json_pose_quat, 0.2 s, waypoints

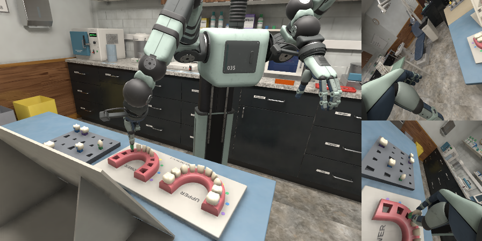R 329 -440 79, 0 -1 -100, -99 -15 1, 4, tips 13 27 104, 13 49 106, 6 37 53, -8 36 47. L 472 46 230, 0 0 -100, -100 0 0, 81, tips 13 10 103, 18 -89 104, 3 -89 105, -11 -90 102. Base. Camera 933 -408 395, -90 19 -39, 20 98 2
{"right": {"position": [0.329, -0.440, 0.079], "rotation": [0.006, 0.759, -0.651, 0.002], "gripper": 0.004, "thumb": [0.013, 0.027, 0.104], "index": [0.013, 0.049, 0.106], "middle": [0.006, 0.037, 0.053], "ring": [-0.008, 0.036, 0.047]}, "left": {"position": [0.472, 0.046, 0.230], "rotation": [0.000, 0.707, -0.707, -0.001], "gripper": 0.081, "thumb": [0.013, 0.010, 0.103], "index": [0.018, -0.089, 0.104], "middle": [0.003, -0.089, 0.105], "ring": [-0.011, -0.090, 0.102]}, "base": [0.000, 0.000, 0.000]}

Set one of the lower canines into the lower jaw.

{"right": {"position": [0.329, -0.441, 0.078], "rotation": [0.010, 0.759, -0.651, -0.006], "gripper": 0.000, "thumb": [0.014, 0.041, 0.099], "index": [0.015, 0.035, 0.100], "ring": [-0.008, 0.035, 0.047]}, "left": {"position": [0.472, 0.045, 0.230]}}
